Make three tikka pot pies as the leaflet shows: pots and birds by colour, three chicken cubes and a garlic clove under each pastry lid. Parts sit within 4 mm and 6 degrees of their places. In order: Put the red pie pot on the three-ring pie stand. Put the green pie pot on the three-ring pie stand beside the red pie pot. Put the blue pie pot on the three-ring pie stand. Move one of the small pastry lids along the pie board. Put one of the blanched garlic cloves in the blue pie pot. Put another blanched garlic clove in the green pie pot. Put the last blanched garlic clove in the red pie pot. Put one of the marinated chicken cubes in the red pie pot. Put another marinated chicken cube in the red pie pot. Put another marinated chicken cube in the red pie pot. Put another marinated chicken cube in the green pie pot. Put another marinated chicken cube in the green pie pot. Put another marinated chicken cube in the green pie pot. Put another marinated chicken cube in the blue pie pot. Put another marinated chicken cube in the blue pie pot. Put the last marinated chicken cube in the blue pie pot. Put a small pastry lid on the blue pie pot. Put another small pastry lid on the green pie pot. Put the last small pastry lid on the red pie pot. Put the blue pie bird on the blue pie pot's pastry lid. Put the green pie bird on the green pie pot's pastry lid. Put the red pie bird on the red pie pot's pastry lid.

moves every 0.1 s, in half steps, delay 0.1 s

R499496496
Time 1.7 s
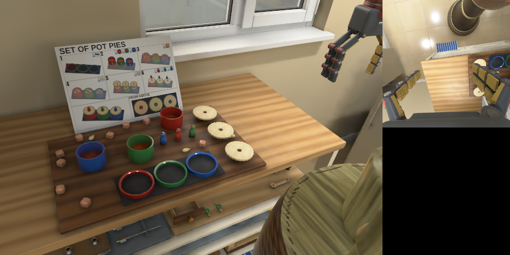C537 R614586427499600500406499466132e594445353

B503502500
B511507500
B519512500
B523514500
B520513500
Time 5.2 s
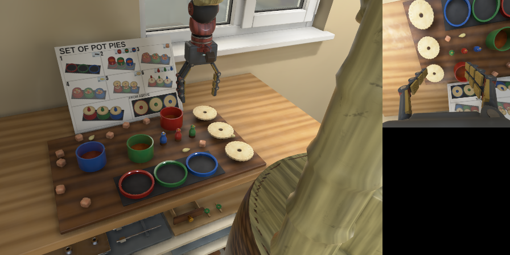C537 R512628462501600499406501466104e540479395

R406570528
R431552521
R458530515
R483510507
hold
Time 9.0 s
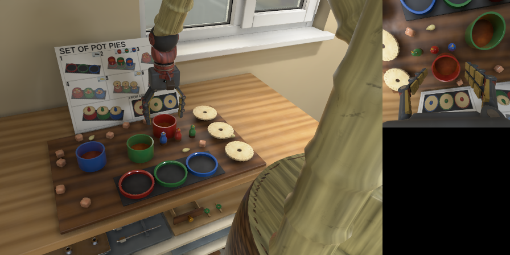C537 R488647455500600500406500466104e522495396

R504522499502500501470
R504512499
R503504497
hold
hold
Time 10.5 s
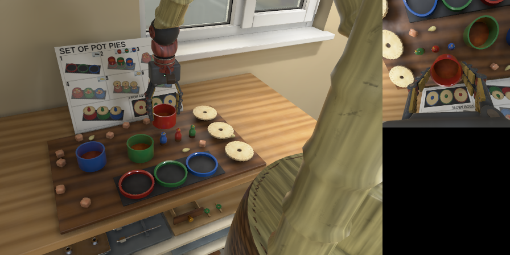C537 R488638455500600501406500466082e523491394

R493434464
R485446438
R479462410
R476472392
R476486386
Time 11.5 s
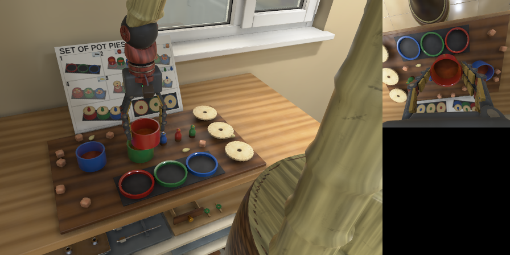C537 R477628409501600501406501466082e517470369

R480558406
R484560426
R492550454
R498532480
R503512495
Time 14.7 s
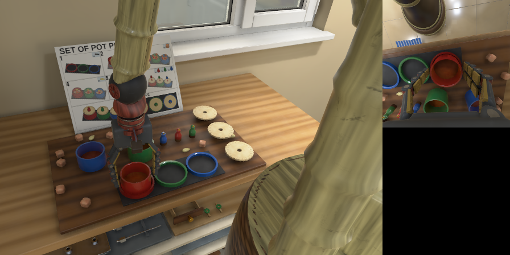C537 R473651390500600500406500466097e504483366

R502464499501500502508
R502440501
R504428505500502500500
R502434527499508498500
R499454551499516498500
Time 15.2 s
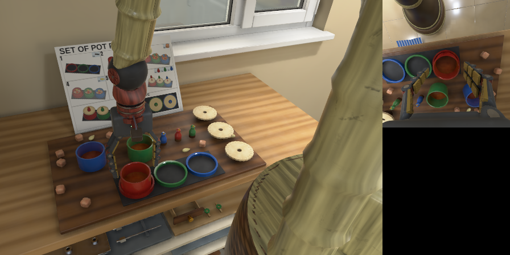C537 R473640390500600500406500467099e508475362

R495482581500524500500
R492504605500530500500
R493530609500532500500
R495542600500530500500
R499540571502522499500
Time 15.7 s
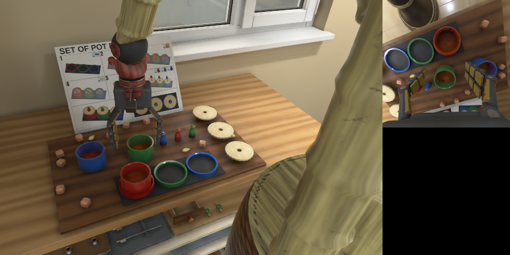C537 R471638412500600499401500489105e511479373

R499526544502514501500
R501510518
R503500503502502501500
hold
R501496498
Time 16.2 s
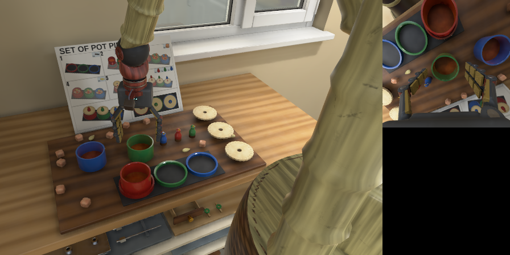C537 R470644424500600499400500501105e510487380

hold
hold
hold
hold
R506500500
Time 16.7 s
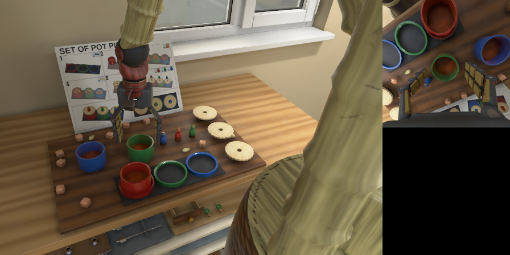C537 R470645424500600500400500501105e510487380

R509506502
R506516500
R504522499
R502524499
R502522499500500500470
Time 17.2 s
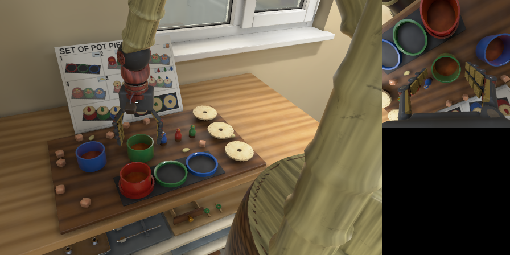C537 R471648424500600500400500501105e509490381

R502512499
R503504497
hold
hold
R502496499
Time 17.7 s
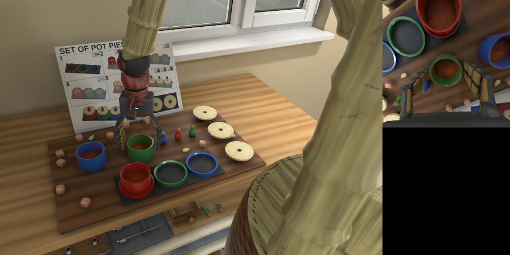C537 R471652424500600500400500501094e509493382

hold
hold
hold
R505482496
R510462493501502502500
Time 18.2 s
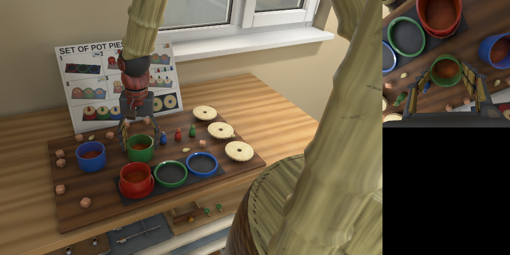C537 R471652424500600500400500501083e509493382

R520434483502508501500
R534414469500512500500
R551410453499518498500
R562420443498522499500
R569446439498526499500
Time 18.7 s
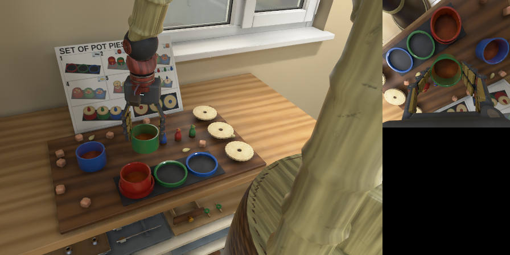C537 R477636418499600501400499509083e516477375

R567472440498526499500
R562508443498524499500
R551534453499520498500
R538558466499514498500
R523566480500508500500
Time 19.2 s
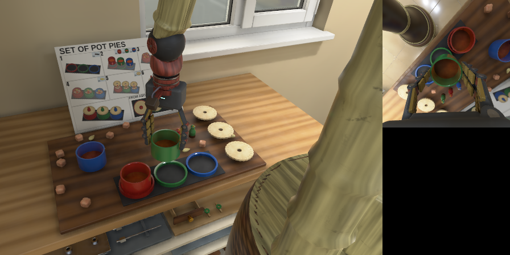C537 R494633404500600500405500531083e523468369

R514554490
R507530496
R505510496
hold
hold
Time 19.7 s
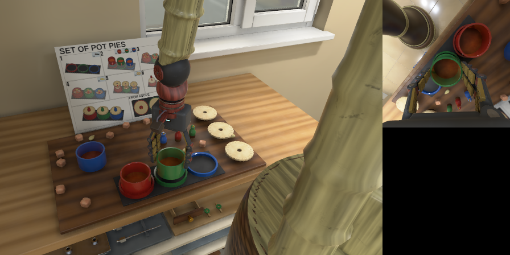C537 R497645401500600500406500534083e520477373

hold
R500496500
hold
hold
hold
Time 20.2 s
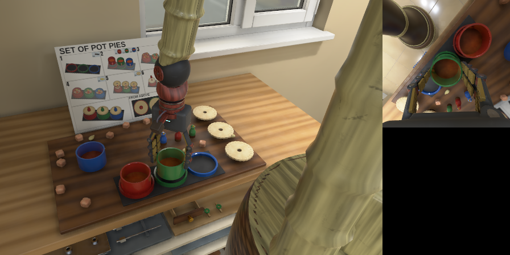C537 R497645401500600500406500534083e520477373

R502498499500502500500
R501504502
R501512502
R501516502
R502516499
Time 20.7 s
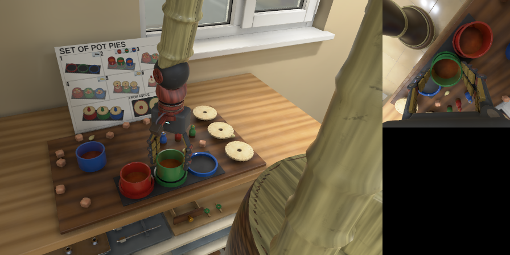C537 R496647401501600500406501535083e519478374

R504512499
R503510497
hold
hold
R502498499501500502513
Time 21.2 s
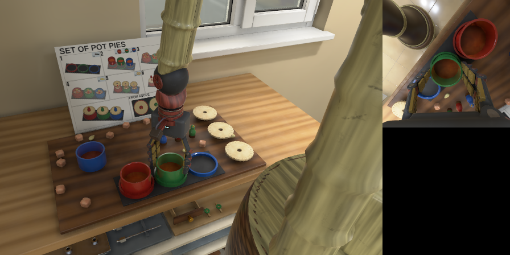C537 R496651402501600500406501535083e518481376

hold
hold
hold
hold
hold
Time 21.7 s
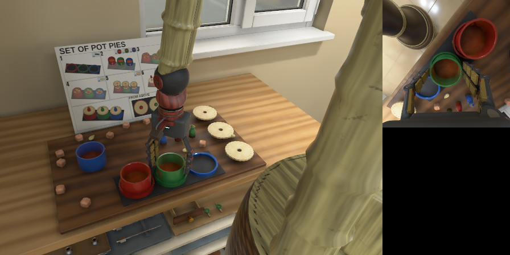C537 R496651402500600500406500535096e518482376

hold
hold
R503480497
R502462499500500500508
R500436500
R496422499
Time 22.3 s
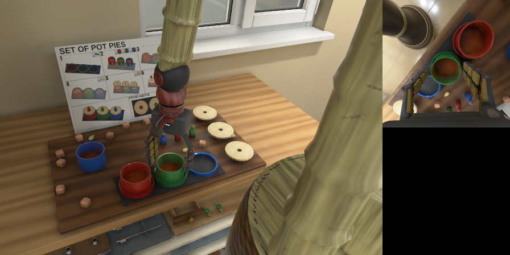C537 R496647402500600500406500535096e519479374

R470424505
R444440509
R413464516
R393486520
R383496521
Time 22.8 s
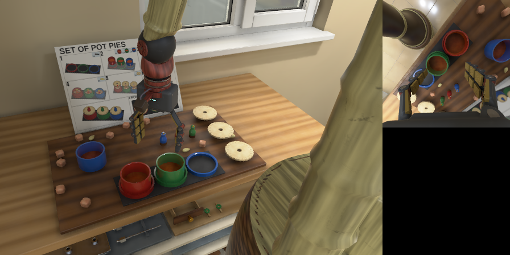C537 R485631403500600500406500535104e519469367

R383498521
R387506520
R389518519
R391540519
R397554519
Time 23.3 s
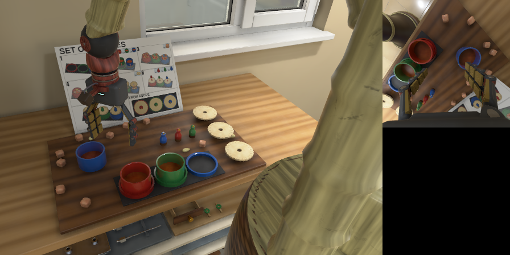C537 R453634409501600500406501535104e503481368

R424550512
R452532508
R482512503
hold
hold
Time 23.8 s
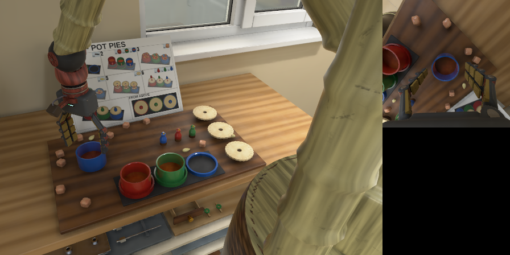C537 R434645412501600499406501535104e492496370

hold
hold
hold
hold
hold
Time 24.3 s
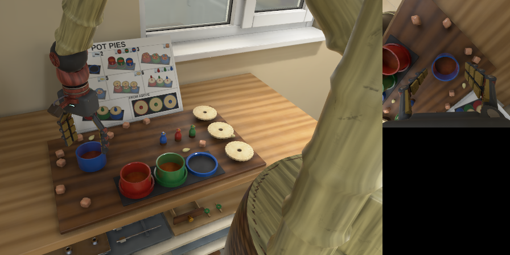C537 R435645412500600500406500535104e492496370

hold
R506500500
R506506500
R506516500
R504522499
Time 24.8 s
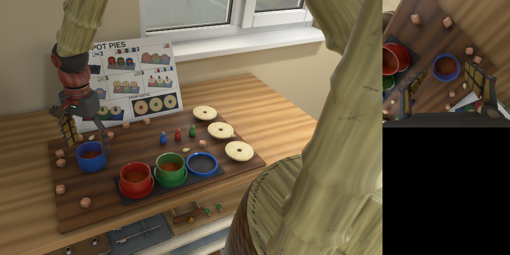C537 R435646412500600500406500535104e492497370

R504526499
R501520498500502500471
R501512498
hold
hold
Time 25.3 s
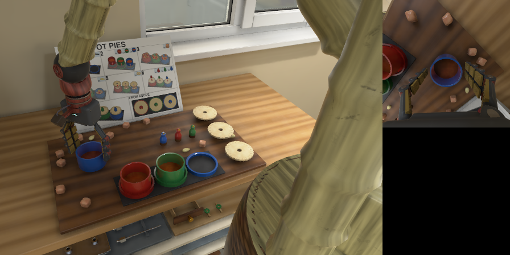C537 R435652412501600500407501536101e491502371

R504496499
hold
hold
hold
hold
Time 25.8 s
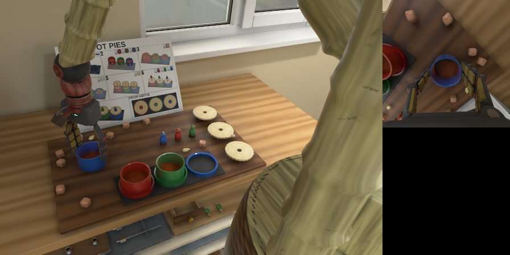C537 R435652412500600500406501535083e491502371

R502480499
R504460499
R513430500
R533412498
R564404497
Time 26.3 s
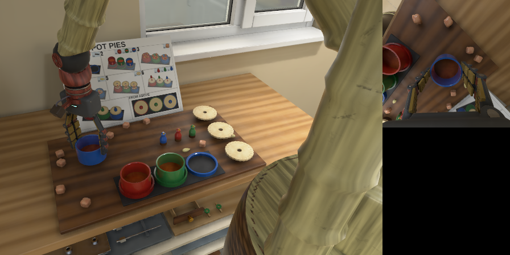C537 R437643412500600500406500535083e493496370

R595408496500500500500
R615420499
R623432500
R625450500
R627464497
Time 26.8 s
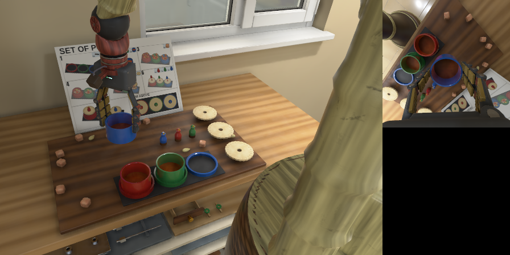C537 R464622412499600501406498535083e511472367

R627478497
R629490497
R629502498
R627510499
R623524498
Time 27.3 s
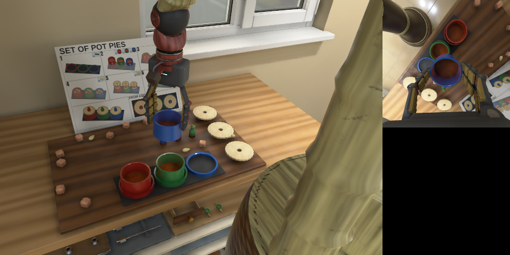C537 R497620412499600500406499535083e530462366

R616538496
R591554497
R560566498
R529576500
R510576499
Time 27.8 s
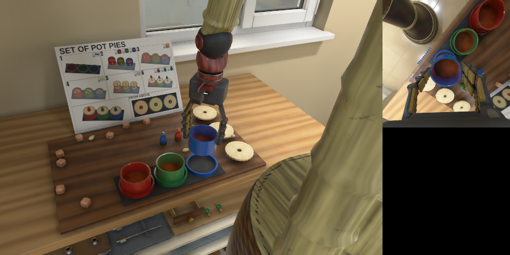C537 R520633413499600500407500536083e539466374

R501558498
R501534498
R503512497
R505502496
hold
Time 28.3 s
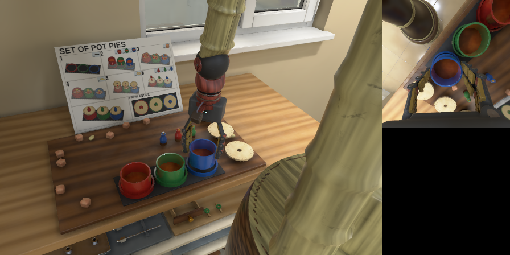C537 R520645413500600500406500535083e536476381

hold
hold
hold
hold
hold
R502500499500498500500
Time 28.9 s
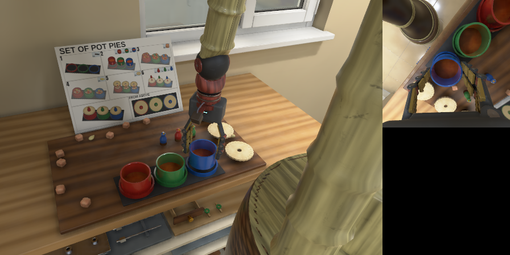C537 R520645413500600500406500535083e536476382

R502508501
R502512501
R502514501
R502512499
R502512499
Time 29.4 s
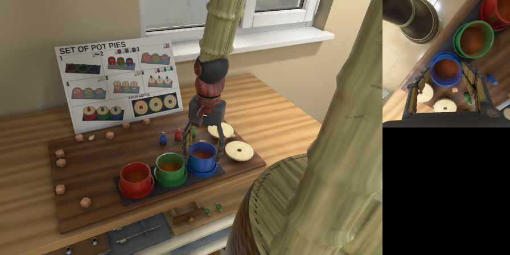C537 R520648413500600500406500535083e535479383

R502506499
R502500499
R502496499
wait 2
R502498499500500500513
hold
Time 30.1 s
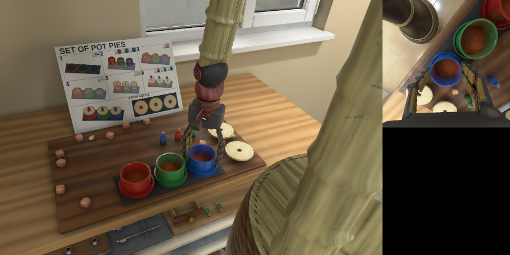C537 R520651413500600500406500535083e535481384

hold
hold
hold
R503496497
hold
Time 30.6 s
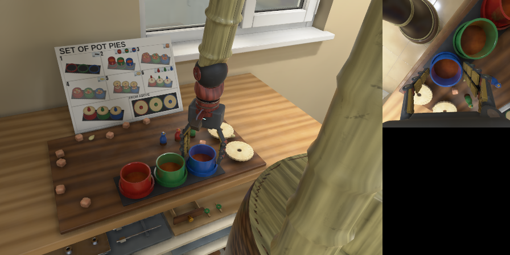C537 R520651413500600500406500535096e535481385

hold
hold
hold
R502482499
R502462499500500500512
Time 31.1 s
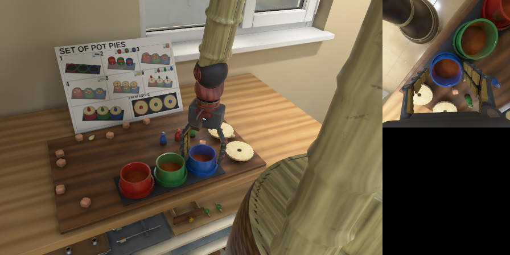C537 R520650413500600500406500535096e535481384

R502436501
R508420506
R517420528
R529434554
R540460582
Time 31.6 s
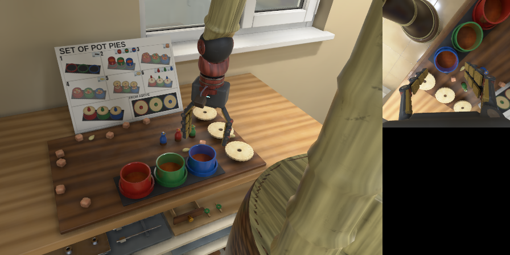C537 R522633417500600501406500535106e540469377

R548482604
R552502610
R551512608
R544536591
R536558571
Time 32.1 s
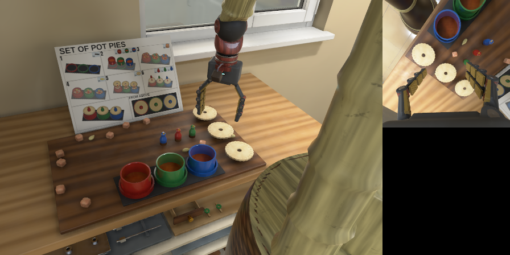C537 R533632445500600499406500535108e549473388

R523572541
R510570520
R502556501
R499534496
R499514496
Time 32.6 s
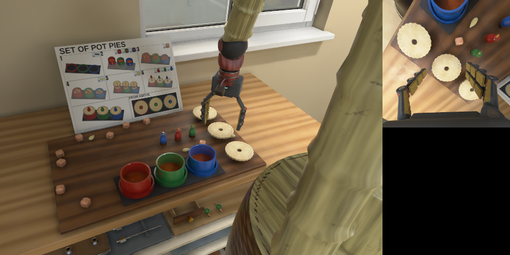C537 R538649453500600499406500535108e551489400

hold
hold
hold
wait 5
R499496498
hold
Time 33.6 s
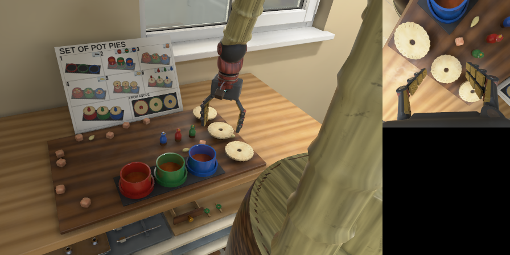C537 R537651453500600500406500535108e550490400

hold
hold
R502502501
R504506505
R503512503
R502516499
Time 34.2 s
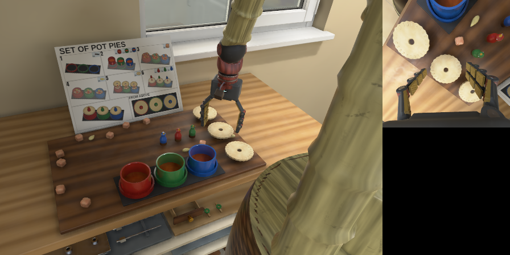C537 R537652454500600500406500535108e550491401

R501512498
hold
R501498498
R501498498500500500470
hold
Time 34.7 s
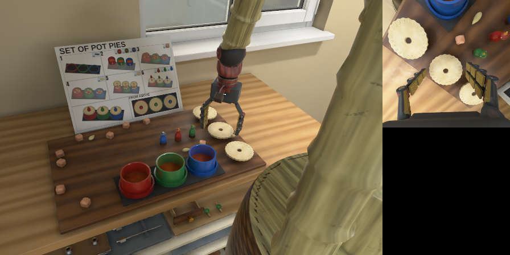C537 R537654454500600500406500535108e550494402

hold
Re493498517
hold
hold
hold
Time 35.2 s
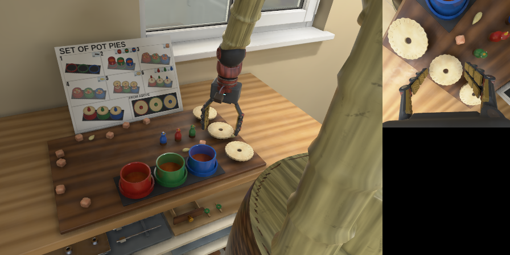C537 R537655454500600500406500535098e550493403

hold
hold
hold
hold
hold
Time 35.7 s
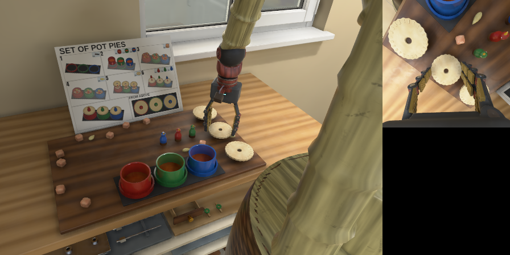C537 R537654454500600500406500535081e550493403

hold
R501484498
R499466498
R494440502
R484424503
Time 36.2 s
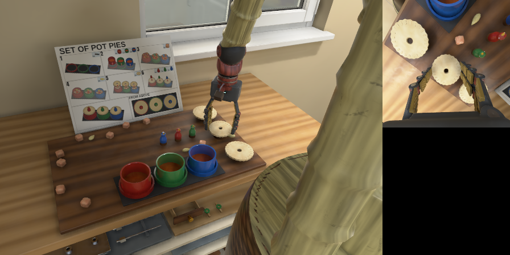C537 R537652454500600500406500535078e550491402

R458420515
R432432523
R408454534
R398478537
R395502538
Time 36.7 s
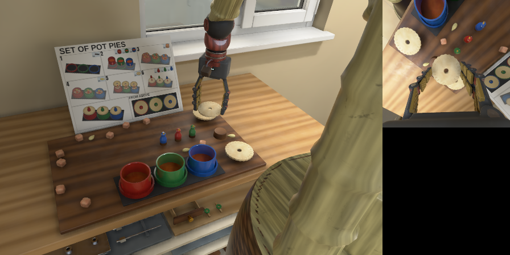C537 R523635459500600500406500535078e544482397

R398520537
R417542529
R439562520
R467570510
R489566503
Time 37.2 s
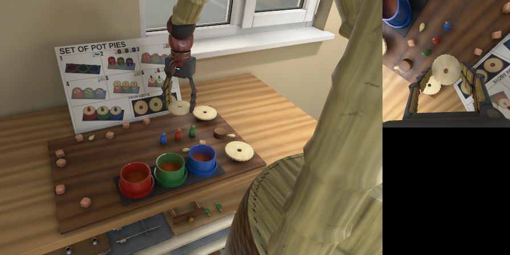C537 R499643467501600499406502535078e530497401

R502548499
R505530496
R504510499
hold
R502496499
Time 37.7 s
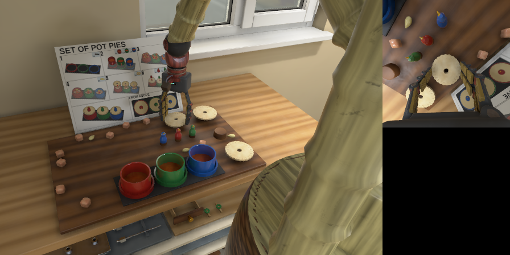C537 R497655468500600499406501535078e528507404

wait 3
R504496499
hold
R504496499
hold
hold
R504504499
R504510499
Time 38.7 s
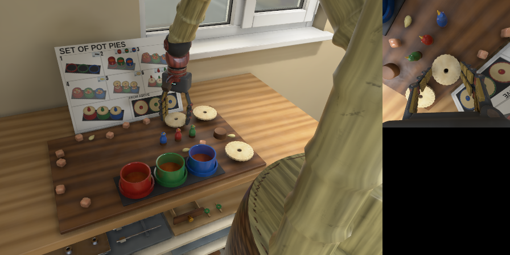C537 R497655468500600500406500535078e528507404

R503514497
R501510498
R501506498
R502500499502500501525
hold
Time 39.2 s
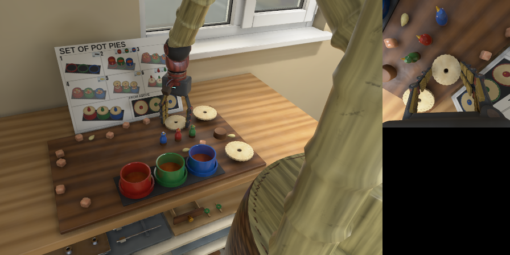C537 R497659468500600499406500535078e527509405

R504496499500500500500
hold
hold
hold
R501496498
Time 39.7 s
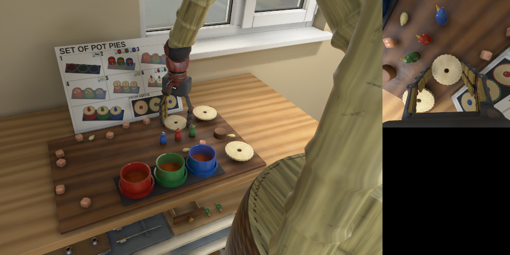C537 R497659468500600500406500535088e527510405

hold
hold
hold
R504482499
R504464499500500500460
R508440498500494500460
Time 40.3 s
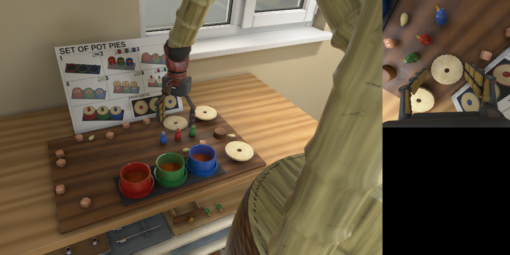C537 R497658468500600500406500535103e527509405

R519428492500484500460
R540426486500464500500
R561438480500442500500
R577452477498424499460
R584464474498416499460
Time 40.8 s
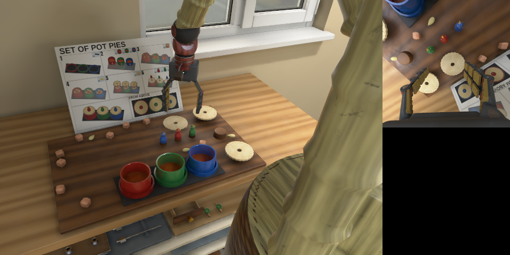C537 R505642466500600501400499509096e533493400

R586480472498412499460
R586490472499412498460
R585498470499412498460
R586504472499412498466
R587516471499412498500
